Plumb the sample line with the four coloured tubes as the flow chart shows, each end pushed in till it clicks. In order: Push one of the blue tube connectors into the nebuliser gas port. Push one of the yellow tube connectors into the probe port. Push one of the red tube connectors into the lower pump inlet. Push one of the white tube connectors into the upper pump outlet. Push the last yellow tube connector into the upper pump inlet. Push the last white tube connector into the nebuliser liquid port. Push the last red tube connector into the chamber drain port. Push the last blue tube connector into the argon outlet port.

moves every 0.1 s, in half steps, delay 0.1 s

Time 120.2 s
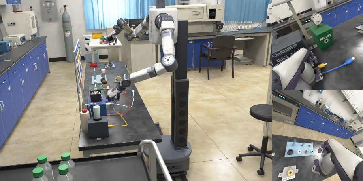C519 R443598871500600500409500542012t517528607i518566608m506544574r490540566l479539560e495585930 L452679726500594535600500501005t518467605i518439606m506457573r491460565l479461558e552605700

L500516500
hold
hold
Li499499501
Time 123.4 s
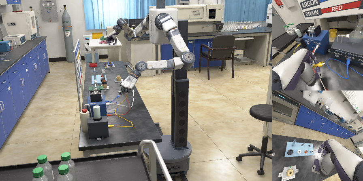C519 R443598871500600500409500542012t517528607i518566608m506544574r490540566l479539560e495585930 L473649675469593518551500586001t517465606i519444608m506454563r490457556l478458551e583602705

L514490385499442498500e453524507
L508500387499442498500e444522502
L503516390500442500500e430522500
L496534401500444500500
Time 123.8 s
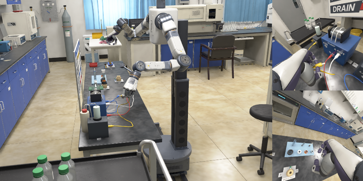C519 R443598871500600500409500541012t517528607i518566608m506544574r490540566l479539560e495585930 L475648653465593506515500599001t517465606i519444608m506454563r490457556l478458551e575607707

L489546418500450500500
L485550436499464498500
L485546454499480498500
L487532470
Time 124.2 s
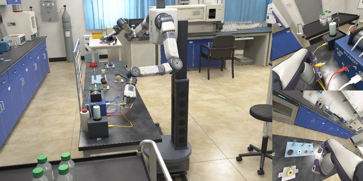C519 R443598871500600500409500542012t517528607i518566608m506544574r490540566l479539560e495585930 L474656638465593496486499599001t517465606i519444608m506454563r490457556l478458551e561611708

L488516484
L491504494t503488494i502511493
L492500499t502493497i501507496l500500499
L493500500t502493497
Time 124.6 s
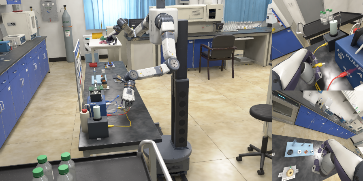C519 R443598871500600500409500542012t517528607i518566608m506544574r490540566l479539560e495585930 L472659635465594495485500599001t518465606i519443608m506454563r490457556l478458551e555611708

hold
hold
hold
L500500500
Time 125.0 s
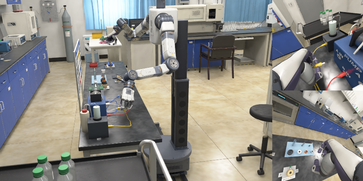C519 R443598871500600500409500542012t517528607i518566608m506544574r490540566l479539560e495585930 L471659635465594495485500599002t518465606i518443608m506454563r490456556l478458550e554611708

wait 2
L484500499500498500500
L469500495499496498500
L454500495500494497500
L451502494500494497500
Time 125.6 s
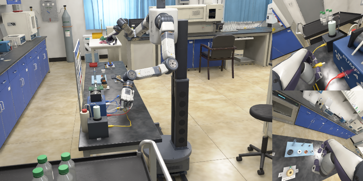C519 R443598871500600500409500542012t517528607i518566608m506544574r490540566l479539560e495585930 L469659634465594494484500599002t518465606i518443608m506454563r490456556l478458550e551611708

L454500495502494499500
L464500495
L479498496
L489500498
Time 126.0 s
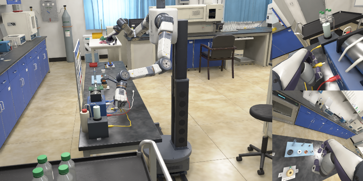C519 R443598871500600500409500542012t517528607i518566608m506544574r490540566l479539560e495585930 L460660633467594494480499598002t518465606i518443608m506454563r490456556l478458550e541610707

hold
hold
hold
L497500500499498498500
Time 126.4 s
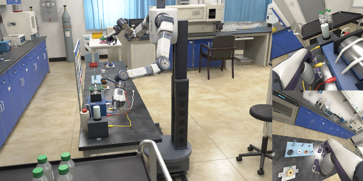C519 R443598871500600500409500542012t517528607i518566608m506544574r490540566l479539560e495585930 L459660633467594494480499598002t518465606i518443608m506454563r490456556l478458550e539610707

L492500499
L489500498497498500500
L489500498
L489500498500498500500
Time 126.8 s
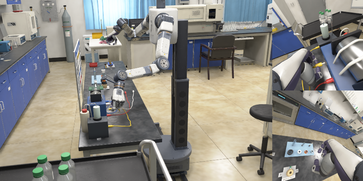C519 R443598871500600500409500542012t517528607i518566608m506544574r490540566l479539560e495585930 L457660633467594492479501598002t518465606i518443608m506454563r490456556l478458550e538610707

L489500498
L492500499500498500500
L492500499500498500500t501492497i502509495l501500501
Lt501491496i502510494
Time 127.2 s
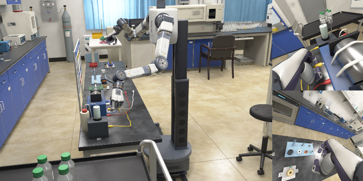C519 R443598871500600500409500541012t517528607i518566608m506544574r490540566l479539560e495585930 L456660632467594492478500597001t517465606i518443608m506454563r490456556l478458550e535609708

L493500500t502489495i502512493
Lt503487494i503513492
Lt503486493i501515491
Lt503485492i499516489
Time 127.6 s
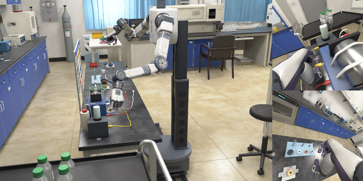C519 R443598870500600500409500541012t517528607i518566608m506544574r490540566l479539560e495585930 L456660632467594492477500597001t517465606i520443608m506454563r490456556l478458551e535609707

Li503515490
hold
Lt504484492i503516490
L496500501500498500500t506476484i506523482m500501501r500501500
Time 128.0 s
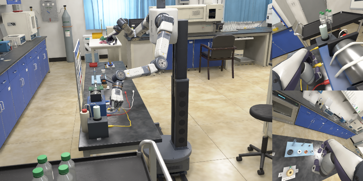C519 R443598871500600500409500542012t517528607i518566608m506544574r490540566l479539560e495585930 L455659633467594492477500597001t516465605i519443608m506454563r490456556l478458551e535609708

L496500501500496500500t506472480i507526478
L493500500500494500500
L489500498500494500500i507526478m500500499
L486500498500490500500t507472480
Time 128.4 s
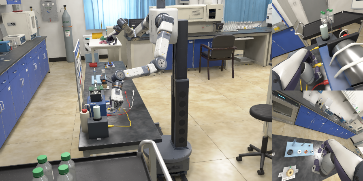C519 R443598871500600500409500542012t517528607i518566608m506544574r490540566l479539560e495585930 L455659633468594491475500597000t516464605i519444607m506455563r490457556l478458551e534609708

L483500498500488500500
L478500497498482501500
L473498497498478501500
L467498499500470500500
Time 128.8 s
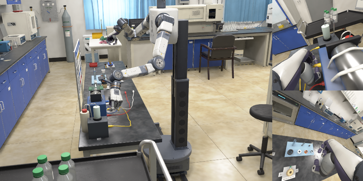C519 R443598871500600500409500541012t517528607i518566608m506544574r490540566l479539560e495585930 L454660632469594487464501593000t513463605i519444607m507455562r490457556l478458551e528608709

L463498500500464500500
L463498500500470500500
Lt511474481
L470498500
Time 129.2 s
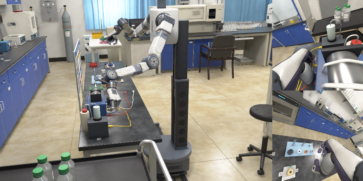C519 R444598871500600500409500541012t517528607i518566608m506544574r490540566l479539560e495585930 L453660632472594482448501585000t509461604i519443607m507455562r490457556l478458551e520605710

hold
hold
L481498502498512501500
L486498501498524501500
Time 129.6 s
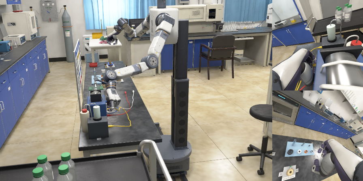C519 R444598871500600500409500541012t517528607i518566608m506544574r490540566l479539560e495585930 L452660632472594482447500585000t508460603i519443607m507455562r490457556l478458551e519605710

L493498500500532500500t514475482i507528478e546512488
L497498502500532500500
L497498502500522500500
hold
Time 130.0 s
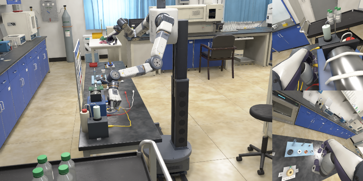C519 R443598871500600500409500542012t517528607i518566608m506544574r490540566l479539560e495585930 L453660632469594487463501593000t510461604i519443607m507455562r490457556l478458551e526607709

hold
hold
L498500501500500500500
hold
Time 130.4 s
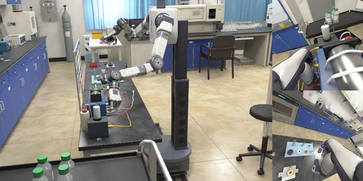C519 R443598871500600500409500542012t517528607i518566608m506544574r490540566l479539560e495585930 L453660632469594488465501594000t510461604i519443608m507455562r490457556l478458551e528608709

hold
hold
L500500500500500500500
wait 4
L498500501t506485492i503516491
L496500501500502500500t499500500i500501500
